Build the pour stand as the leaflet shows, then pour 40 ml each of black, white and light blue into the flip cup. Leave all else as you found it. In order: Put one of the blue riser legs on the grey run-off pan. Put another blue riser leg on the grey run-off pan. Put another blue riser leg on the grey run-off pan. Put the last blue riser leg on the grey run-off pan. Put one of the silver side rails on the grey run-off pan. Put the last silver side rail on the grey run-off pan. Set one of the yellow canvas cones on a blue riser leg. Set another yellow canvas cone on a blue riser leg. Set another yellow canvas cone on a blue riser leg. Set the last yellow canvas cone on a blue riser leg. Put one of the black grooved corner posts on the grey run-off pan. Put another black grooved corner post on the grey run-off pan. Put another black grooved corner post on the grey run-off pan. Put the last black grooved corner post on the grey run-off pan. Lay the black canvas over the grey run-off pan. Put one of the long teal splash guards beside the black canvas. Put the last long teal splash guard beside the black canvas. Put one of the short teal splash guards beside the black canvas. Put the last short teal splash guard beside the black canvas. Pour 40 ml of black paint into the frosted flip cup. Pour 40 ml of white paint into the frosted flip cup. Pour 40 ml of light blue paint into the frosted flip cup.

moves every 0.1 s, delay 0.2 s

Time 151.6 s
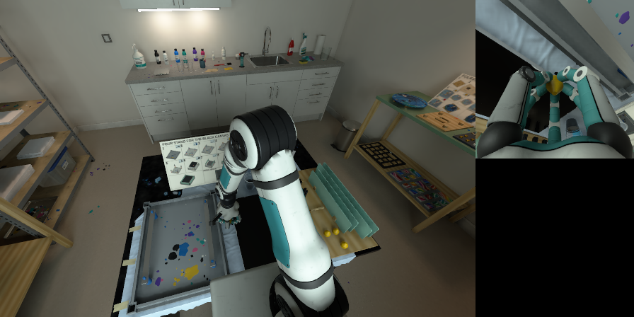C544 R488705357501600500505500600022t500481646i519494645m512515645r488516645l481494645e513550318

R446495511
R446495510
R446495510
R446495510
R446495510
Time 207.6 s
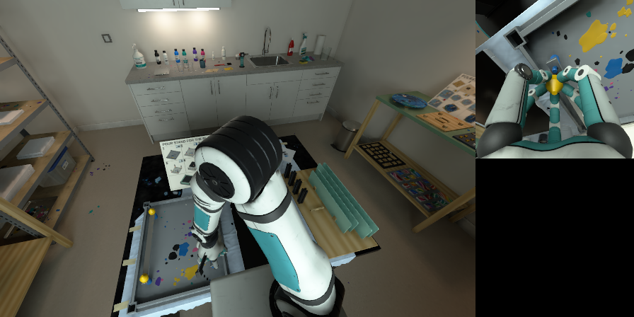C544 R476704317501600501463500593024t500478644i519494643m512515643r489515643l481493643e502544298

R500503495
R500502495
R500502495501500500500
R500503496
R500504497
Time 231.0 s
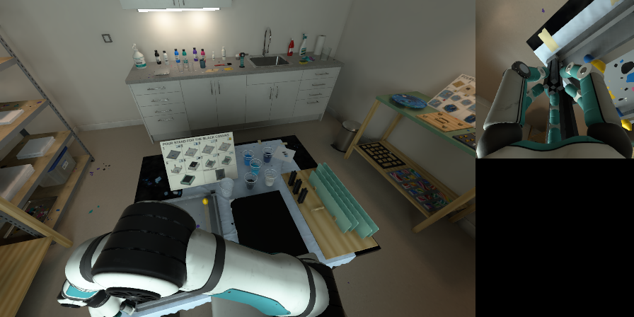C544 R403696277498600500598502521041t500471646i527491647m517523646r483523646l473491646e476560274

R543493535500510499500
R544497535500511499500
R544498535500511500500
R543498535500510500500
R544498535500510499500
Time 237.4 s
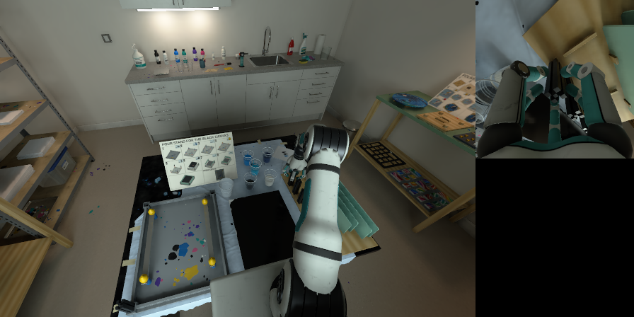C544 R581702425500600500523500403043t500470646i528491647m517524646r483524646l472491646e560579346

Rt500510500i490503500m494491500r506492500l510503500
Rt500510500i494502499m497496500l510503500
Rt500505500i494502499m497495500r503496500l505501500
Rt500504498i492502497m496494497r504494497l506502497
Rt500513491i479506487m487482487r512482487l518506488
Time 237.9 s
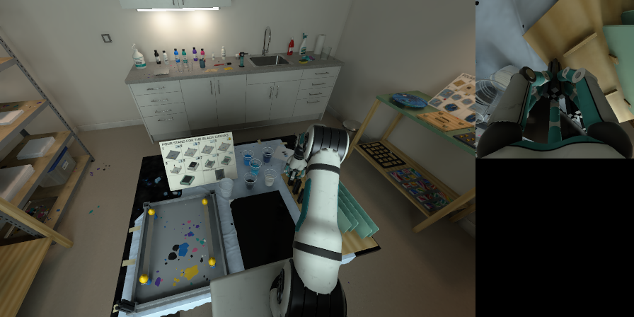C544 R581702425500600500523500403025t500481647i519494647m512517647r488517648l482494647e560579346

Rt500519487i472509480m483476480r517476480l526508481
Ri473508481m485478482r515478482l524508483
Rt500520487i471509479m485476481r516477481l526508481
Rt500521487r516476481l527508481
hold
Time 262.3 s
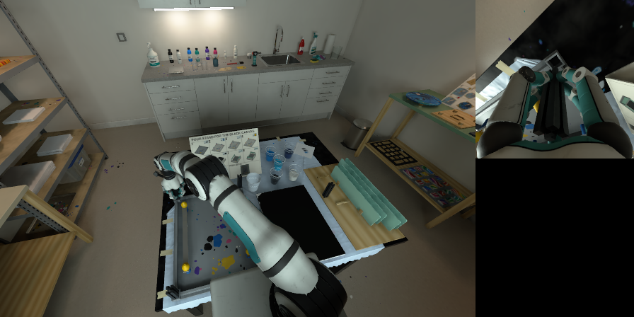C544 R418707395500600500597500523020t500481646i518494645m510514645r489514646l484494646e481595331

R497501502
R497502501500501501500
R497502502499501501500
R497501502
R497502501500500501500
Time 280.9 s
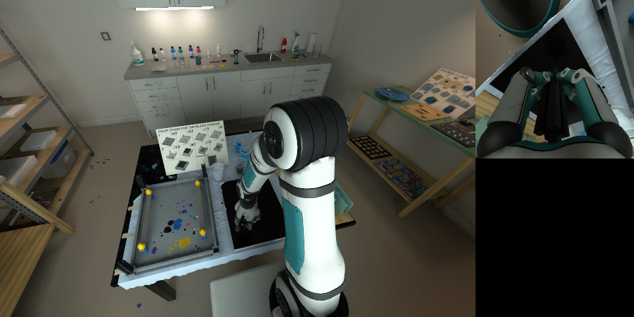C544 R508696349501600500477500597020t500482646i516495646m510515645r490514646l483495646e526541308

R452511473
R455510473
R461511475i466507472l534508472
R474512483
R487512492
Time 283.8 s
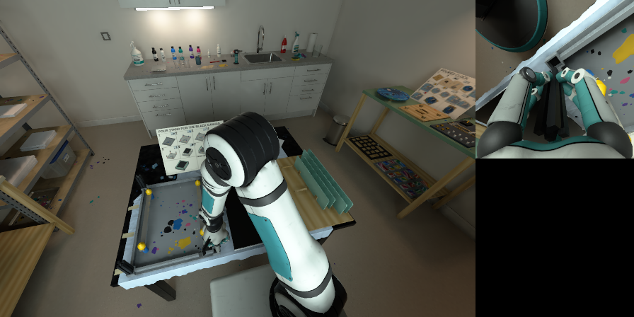C544 R478707332500600500476500597020t500482646i516495646m510515645r490514646l483494646e503548308

R499501496
R499502496499500501500
R499502496
R500501497499499500500
R500501496
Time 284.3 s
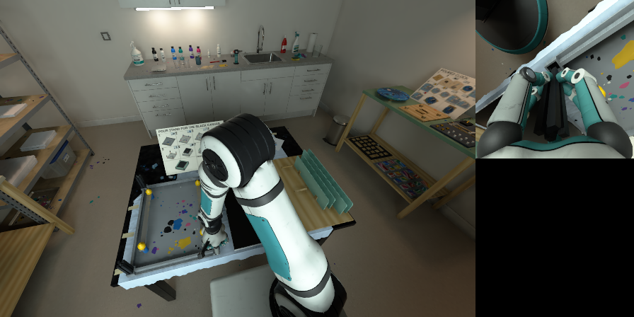C544 R477708330500600498476502597020t500482646i516495646m510515645r490514646l483494646e502549308

R499502496499499500500
R499503496
R500503498
R501504499t500527481m493474484
R501504500
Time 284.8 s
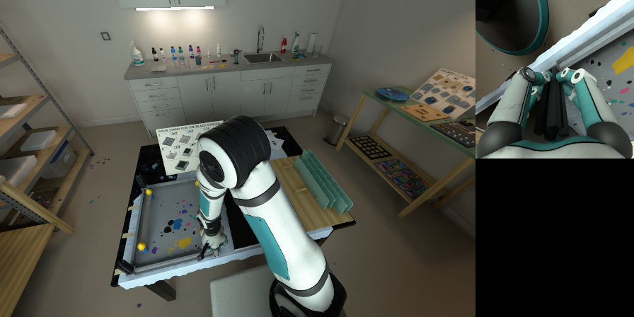C544 R476710329500600497474503597020t500482646i516495646m510515645r490514646l483494646e500550308

R501499499
hold
hold
hold
hold
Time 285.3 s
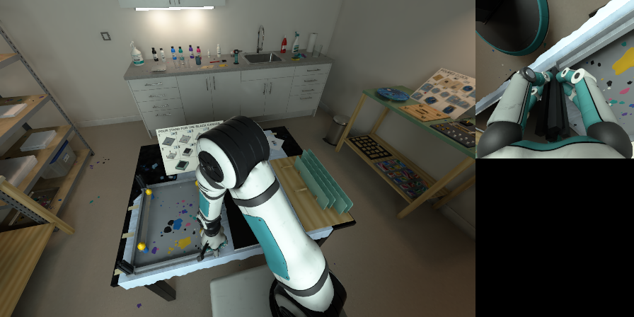C544 R476710329500600497474503597020t500482646i516495646m511515645r490514646l483494646e500551309

Ri466506472r506473484l535507472
hold
R501500500
R501502500
R501502499
R501503498
R502503499
R503503499
R503502500
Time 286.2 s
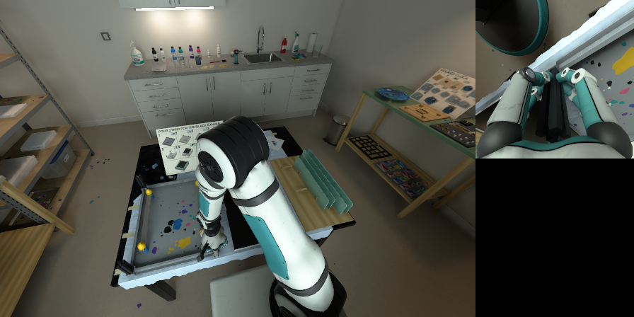C544 R476710329500600497474503597020t500482646i516495646m511515645r490514646l483495646e500551309

R502503500
R501503500
hold
R500503499
R500503498
hold
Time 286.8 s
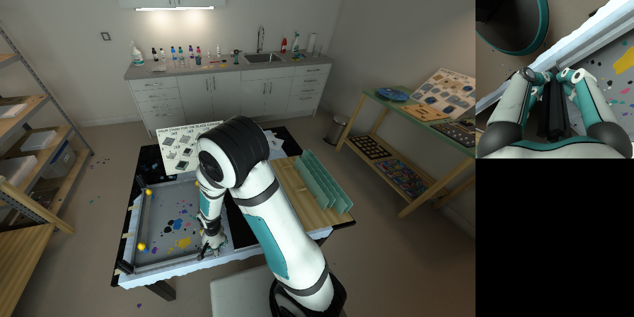C544 R476710329500600497474503597020t500482646i516495646m511515646r490515646l483495646e500551309

R501502498
hold
R502503499
hold
hold
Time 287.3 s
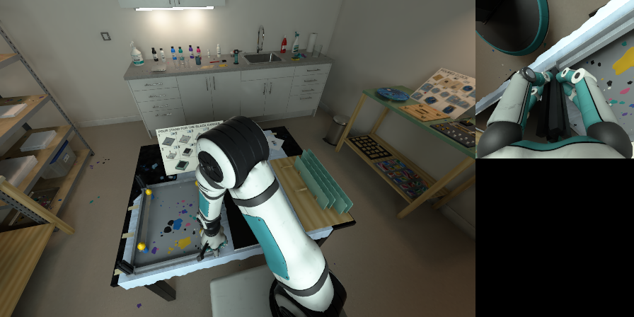C544 R476710329500600497474503597020t500482646i516495646m511515646r490515646l483495646e500551309

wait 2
R501502499
R501501499
hold
R502500500t500527482i466506473m494474484r505473484l535507471
R502499500
R502499499
R501498498
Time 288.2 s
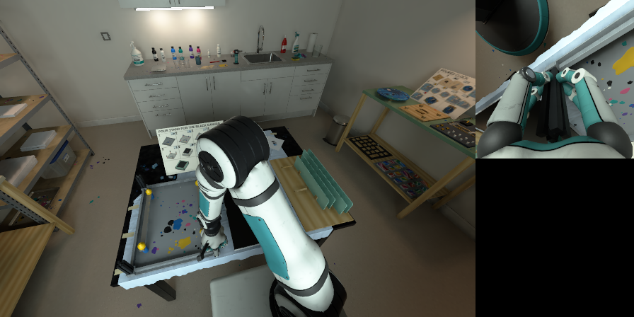C544 R476710329500600497474503597020t500482646i516495646m511515646r490515646l483494646e500551309

hold
R501500499
R501502499
R501502499
R501502499
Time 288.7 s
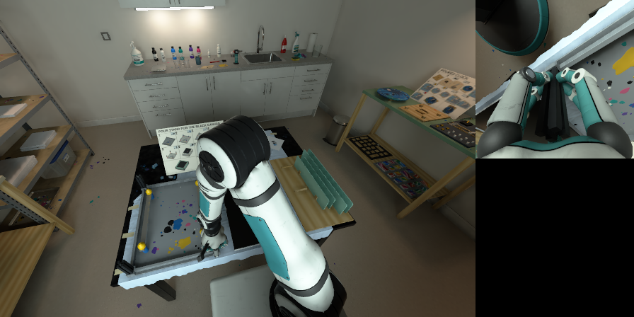C544 R476710328500600497474503597020t500482646i516495646m511515646r490514646l483494646e500551309

R501502500
R500501499
R500500499
R500500499
R499499500
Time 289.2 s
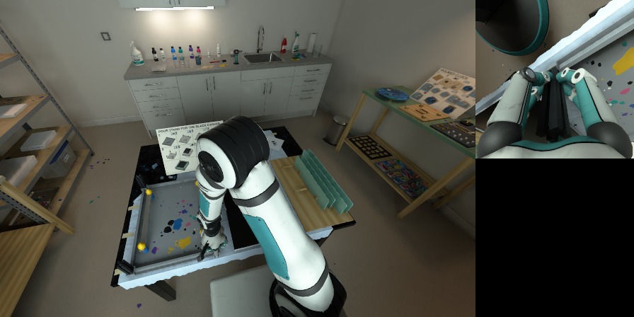C544 R476710328500600497474503597020t500482646i516495646m511515646r490514646l483494646e500551309

R499499501i465506472
R499500501
R500501500
R500501500
R499501500
R500502500
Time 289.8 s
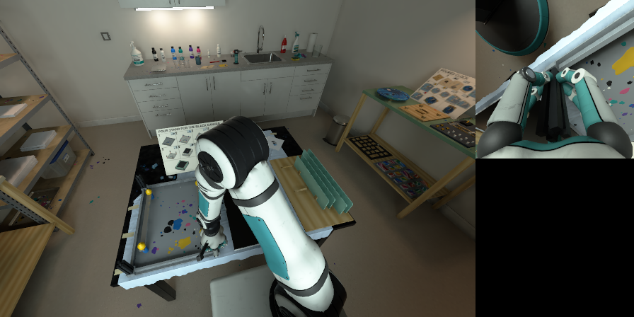C544 R476710329500600497475503597020t500482646i516495646m510515646r489514646l483494646e499551309

hold
R501503499
R501502499
hold
R500501499
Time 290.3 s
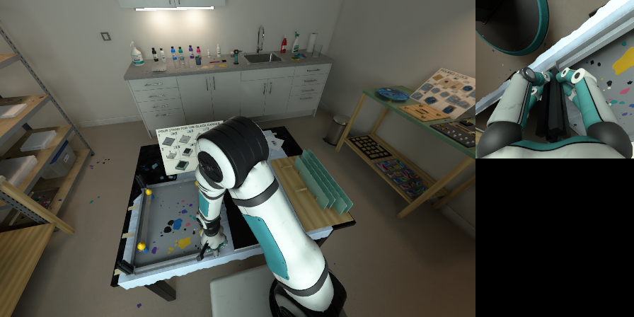C544 R476710329500600497474503597020t500482646i516495646m510515646r489514646l483494646e499551309

R500500501i465505472m495474484
hold
hold
R501498500
R502498501
R502500500t500527482i466505473m495474485r505474485
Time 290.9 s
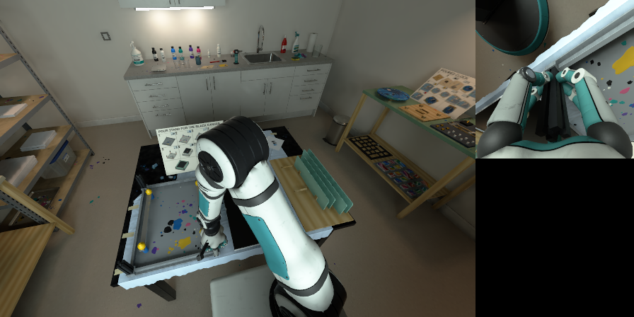C544 R476710329500600497474503597020t500482646i516494646m511515645r489514646l483494646e500551309

R501502499
R501502499
R501502500
R501502499
R501502499501500501500
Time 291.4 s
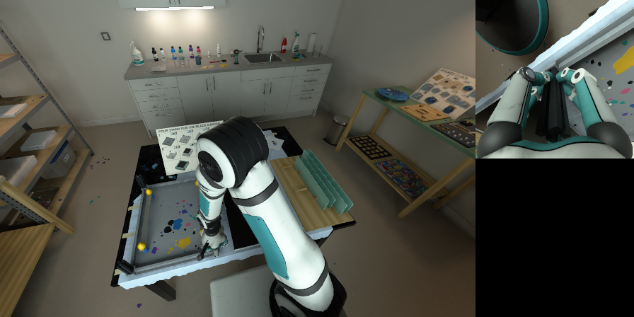C544 R476711329500600497474503597020t500482646i516494646m511515646r489514646l483494646e500551309

R501502499
R501503499502500500500
R501503500502499500500
R500503500502499501500
R500503500502500501500
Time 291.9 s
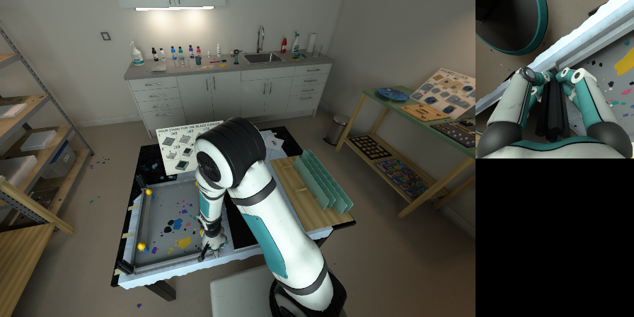C544 R476713329500600498474502597020t500482646i516494646m511515646r489514646l483494646e498552310

R501503500502500501500
R501503500
R501503500
R500502500
R500502500501500500500
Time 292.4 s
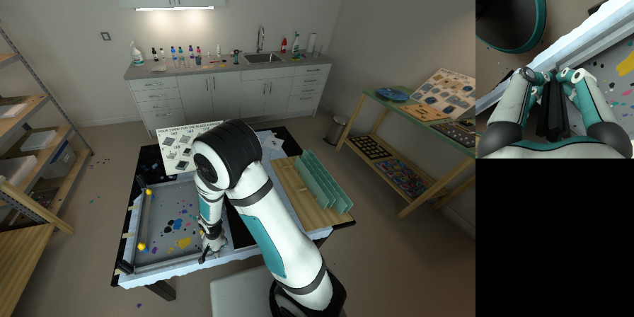C544 R476715329499600501474499597020t500482646i516494646m511515646r489514646l483494646e497554311

R501503499
R501503499501500501500
R501504500
hold
R501503500
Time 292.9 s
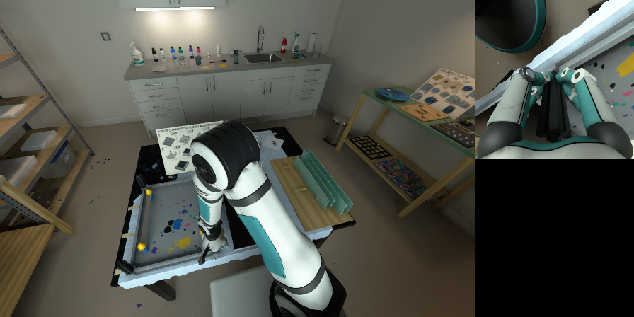C544 R476715329499600502474498597020t500482646i516494646m511515646r489514646l483494646e496554311

hold
R501503499500500500500
R501499500
hold
hold
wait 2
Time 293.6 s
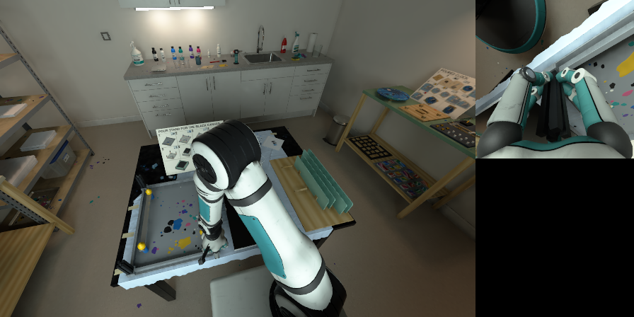C544 R476715329499600501474498597020t500482646i516494646m511515646r489514646l483494646e497554310

Rt500522486i471506479m494479488r506479488l530506478
Rt500509496i488501494m498492497r502492497l513502494
Rt500499500i500499500m501500500r499500500l501500500
Rr499500500l499500500
Rt500500499i500500499m501500499r499500499
Rt500500499i500500499m501500499r499500499l500500499
Rt500499499i501500499m502502499r498502499l499500499
Rt500498500m502502500r498502500
R501499499i501499500
R501489499t500495500i505498500m503504501r497504501l495498500
R501478499t500495501i507498501m503505501r496505501l493498501
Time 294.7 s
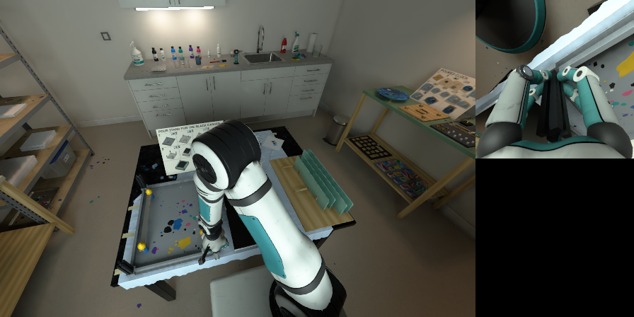C544 R476715329499600502474498597028t500478646i519494646m513518645r488517646l480493646e497554310

R501469499499500500500t500496501m503504501
R501467500499500499500r498503500
R501473500499500499500t500499500
R501482499t500499500i501500500
R501490499
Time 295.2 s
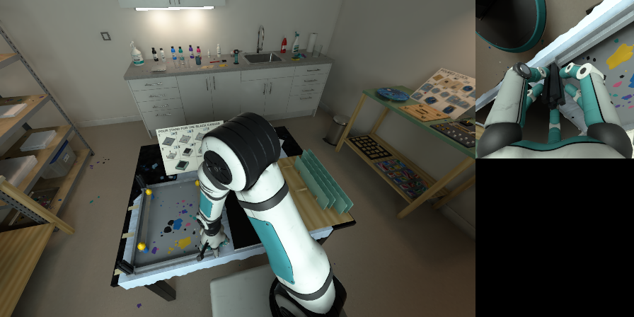C544 R476704329499600501474499597039t500472647i526492646m516522647r484522647l474491646e504546304

R501496500
hold
hold
Ri501500500m501501500l499500500
Rt500492502i511496504m505507502r496506502l489496504
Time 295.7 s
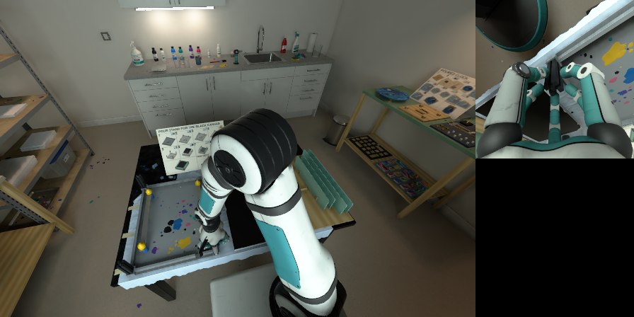C544 R476699329499600500474500596041t500472647i527491646m516523647r483523647l473491647e508543301

Rt500475506i534489506m516522506r484521506l468489506
Rt500455504i559481498m527537504r475534504l441481498
Rt500451498i569478482m529540498r470541498l431478482
Ri552483478m521529494r478531494l447483478
Rt500481495
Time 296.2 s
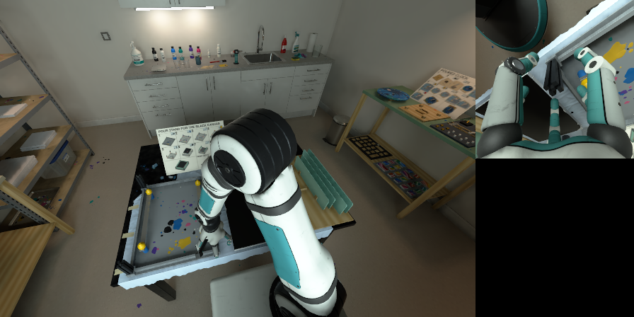C544 R476699329500600500474500597109t500436653i571477651m537551653r464549653l429477651e507543301

Rt500492497l488496491
Ri505498496
R501498499t500500499
R501489499t500501500
R501478501
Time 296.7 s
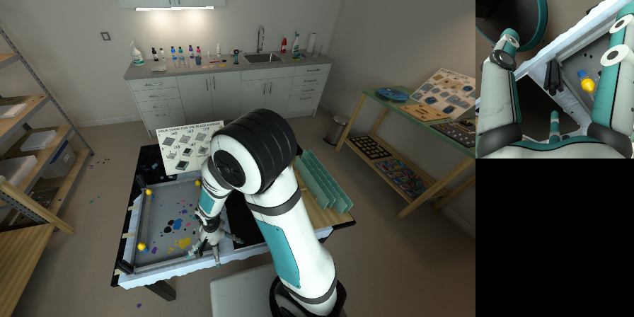C544 R476699329500600500474500597158t500409647i611464631m552572647r447573647l388464630e507543301

R504476507500500500500l499500499
R508481515
R513492530498500499500
R518502542498501499500
R521507549498501499500
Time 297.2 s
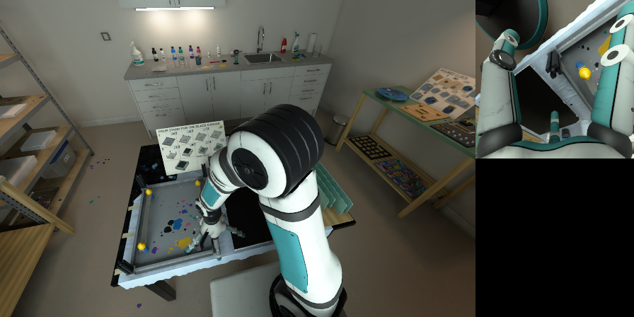C544 R478690334500600500474500596158t500410647i612464630m552572647r447573646l387464629e514539297

R521507549
R521506549498500500500
R522506548498500499500
R522507548499501499500
R521507548499501499500
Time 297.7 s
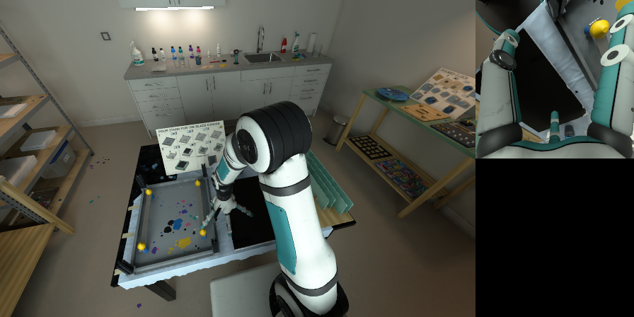C544 R488693359500600495475505597158t500410647i612464630m552572647r447573646l387464629e516545311

R521507548
R521507548499500499500
R521506548498501499500
R521506549
R522507548499500500500
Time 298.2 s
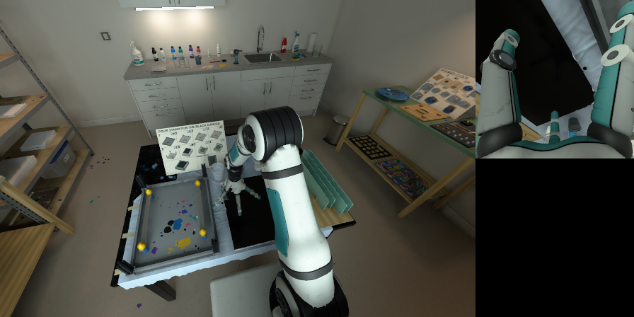C544 R499698385502600491476509597158t500410647i612464630m552572647r447573646l387464629e519555327

R522507548499500499500
R521506548499501499500
R520507547499501500500
R518512541499500500500
R515518533
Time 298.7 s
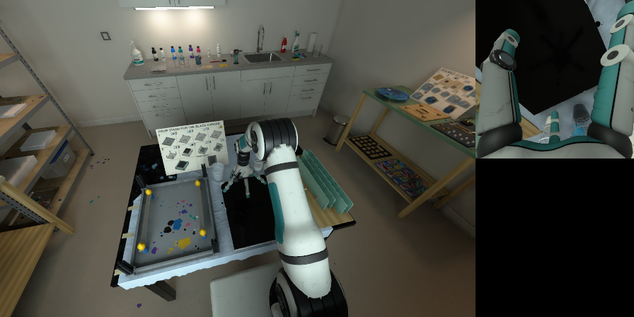C544 R510701411503599488477512596158t500410647i612464630m552572647r447573646l387464629e524570342

R509518518500500499500
R504514506
R500508500
R500504499
hold
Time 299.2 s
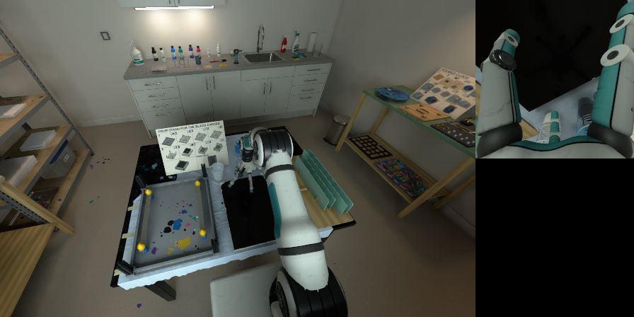C544 R515710422503599486477514596158t500410647i612464630m552572647r447573646l387464629e527586350

R501501499
hold
hold
hold
R498510497
R497521496
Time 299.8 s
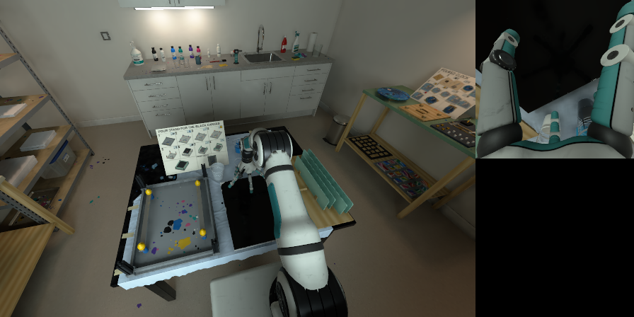C544 R515711422503599487477514596158t500410647i612464630m552572647r447573646l387464629e526587351

R497524497
R500517498
R502509494
R503502490
R504499484500500501500
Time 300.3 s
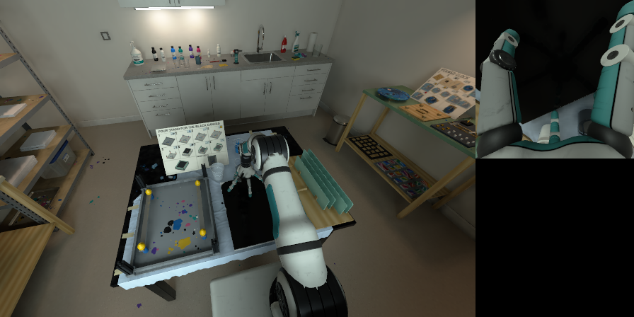C544 R513720421503599486477514596158t500410647i612464630m552572647r447573646l387464629e525592352

R505499479
R507499474
R507499471m501500500r500499501
R508499470
R508499470r500498501
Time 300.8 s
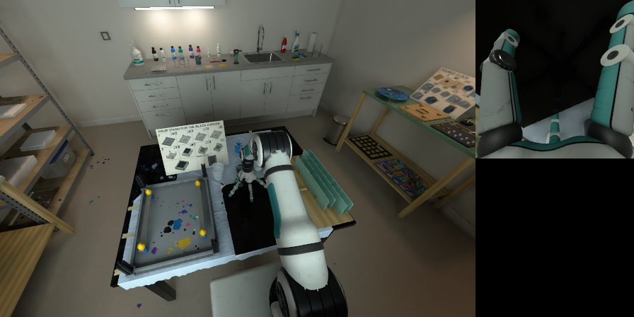C544 R516720413503599487477514596158t500410647i612464630m553573647r447574646l387464629e526586350

R507499471
R507499471
R506499476r501498500
R505497482m499499500
R502488492r500499500
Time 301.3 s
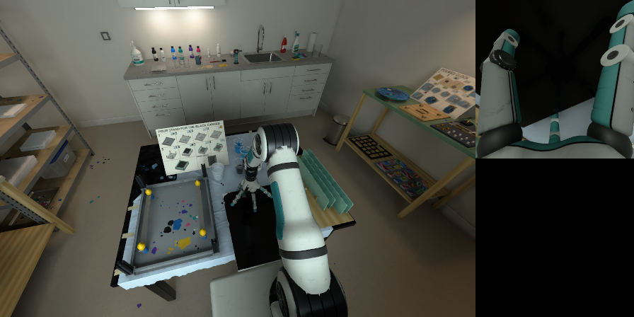C544 R519720398503599487477513596158t500410647i612464630m554574646r447573647l387464629e528576346

R501477499t500502500m499498500
R500466502t500505500m500499500
R500462501t500508500m501500500r500501500
R500468500t500510500m500501500
R501479500t500510500
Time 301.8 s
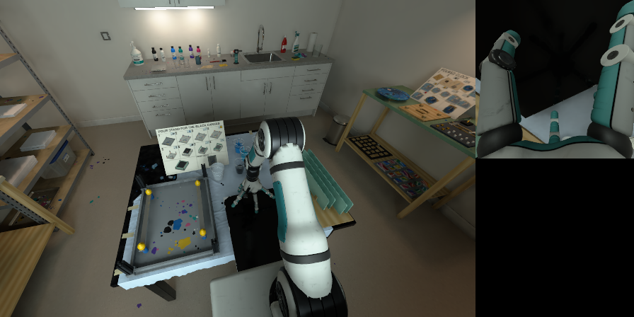C544 R520712394503599487477514596158t500412647i612464630m552572646r447572647l387464629e529568341

R501489500t500508500
R501495500t500505500
R501497499t500503500
Rt500503500
hold
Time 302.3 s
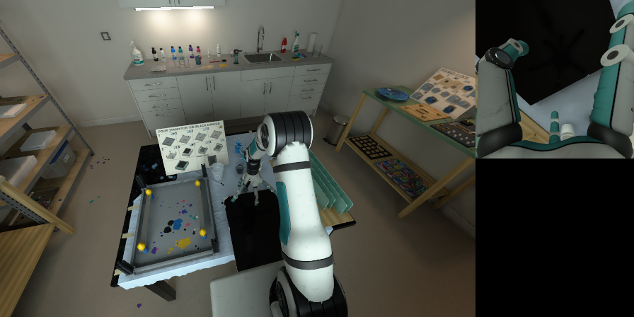C544 R520702394503599487477514596153t500427647i612464630m552573646r447573647l387464629e529563337

Rt500502500
Rt500502500
hold
hold
Rt500501500
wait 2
Rt500501500
Rt500494500m498497501r502498501
Rt500501502i499500501m493490504r507491504l504501503
Rt500493500i501500499m498497500r502498500l500499500
Rt500498499m498497499r502497499l499499499
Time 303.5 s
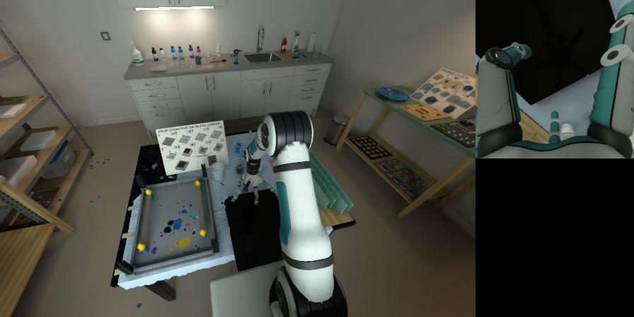C544 R520702394503599486477514596150t500430647i612464630m552572647r447573647l387464629e529562337

Rt500502499m498497498r502497498 B497501500
Rm496494499r504494499 B492503500
Rt500505499m495493499r505492499 B485505500
Rt500504500m494492500r506492500 B479506500
Rt500503500m494492500r506492500 B473508500
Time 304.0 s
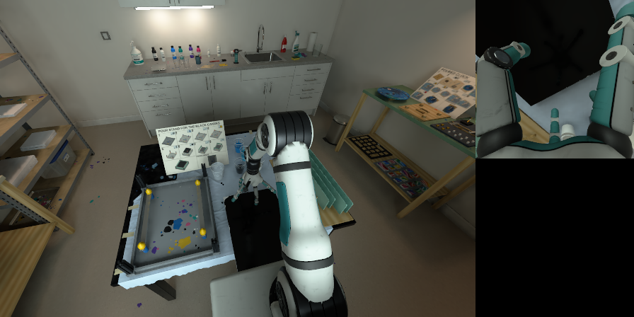C544 R520702394503599486477514596136t500430647i611464631m546563647r454564647l387463629e529562336

Rt500503500m494491500r506491500 B467511500
Rt500504500m494491500r506491500 B461513500
Rt500506500m493491500r506491500 B455514500
Rt500506500m493491500r507491500 B450515500
Rt500507500m493490500r507491500 B446517500
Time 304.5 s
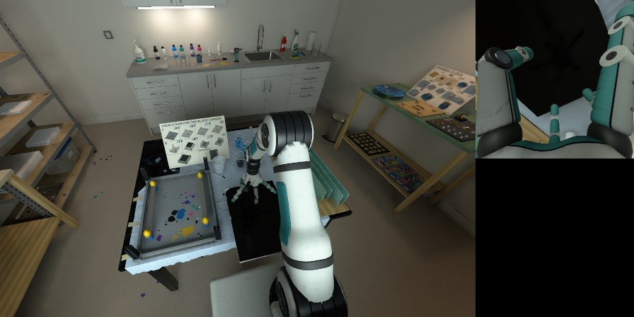C544 R520702394503599486477514596111t500436647i611464631m537551647r463551647l387463629e529562336

Rt500507500m493490500r507491500 B443518501
Rt500508500m493490500r507491500 B439519501
Rt500509500m493491500r507490500 B435521500
Rt500510500m493491500r507490500 B433522500
Rt500510500m497496500r506491500 B431522500
